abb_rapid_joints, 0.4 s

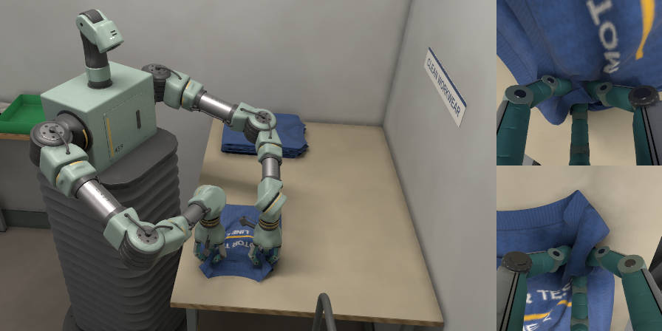R joints 70 15 -98 106 -143 99 67, 392 -6 820, -1 1 -100, -100 7 1, 10, tips 0 -16 144, 8 6 143, -11 7 143. L joints 77 16 -101 75 106 -87 22, 547 72 822, 0 0 -100, -43 90 0, 9, tips 0 18 144, 16 -7 144, -2 0 144. Torso joints 408. Base. Camera 974 -894 1936, -38 72 -58, 87 49 4
T_ROB_R: MoveAbsJ [69.7,15.2,-97.8,105.5,-143.1,99.4,66.8], vmax, fine, tool0;
T_ROB_R: g_MoveTo 10.3;
T_ROB_R: Set_thumb [0.0,-16.3,144.3];
T_ROB_R: Set_index [8.0,6.0,143.5];
T_ROB_R: Set_middle [-11.1,7.1,142.6];
T_ROB_L: MoveAbsJ [76.9,16.0,-100.7,74.6,106.4,-86.7,21.8], vmax, fine, tool0;
T_ROB_L: g_MoveTo 8.7;
T_ROB_L: Set_thumb [0.0,17.6,144.0];
T_ROB_L: Set_index [16.2,-7.2,143.9];
T_ROB_L: Set_middle [-1.6,0.0,144.3];
Set_torso [407.8];
Set_base [0.0,0.0,0.0];

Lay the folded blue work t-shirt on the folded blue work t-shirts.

T_ROB_R: MoveAbsJ [70.3,15.0,-97.7,106.2,-142.7,100.3,67.2], vmax, fine, tool0;
T_ROB_R: g_MoveTo 9.4;
T_ROB_R: Set_thumb [0.0,5.4,131.6];
T_ROB_R: Set_index [-16.9,-9.7,122.2];
T_ROB_R: Set_middle [12.0,-6.4,125.8];
T_ROB_L: MoveAbsJ [77.7,16.5,-100.7,75.7,107.0,-87.2,22.4], vmax, fine, tool0;
T_ROB_L: g_MoveTo 14.0;
T_ROB_L: Set_thumb [0.0,-2.5,132.9];
T_ROB_L: Set_index [-11.4,6.6,125.2];
T_ROB_L: Set_middle [26.3,15.0,118.5];
